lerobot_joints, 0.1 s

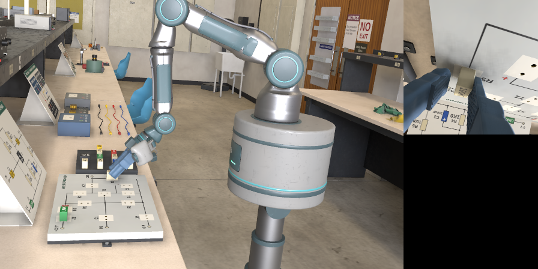R joints 10 62 123 -16 -46 -1, 570 -44 54, 65 9 -76, -11 99 2, 30. Torso joints 422. Base. Camera 498 1468 597, -14 -96 -24, -99 12 9
{"j1.pos": 9.8, "j2.pos": 62.5, "j3.pos": 123.1, "j4.pos": -15.8, "j5.pos": -46.2, "j6.pos": -0.7, "grip.pos": 33, "t1.pos": 421.6, "forward.pos": 0.0, "left.pos": 0.0, "turn_left.pos": 0.0}

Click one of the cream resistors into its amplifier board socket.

{"j1.pos": 9.8, "j2.pos": 62.3, "j3.pos": 123.2, "j4.pos": -15.7, "j5.pos": -46.1, "j6.pos": -0.5, "grip.pos": 33, "t1.pos": 421.7, "forward.pos": 0.0, "left.pos": 0.2, "turn_left.pos": 0.0}
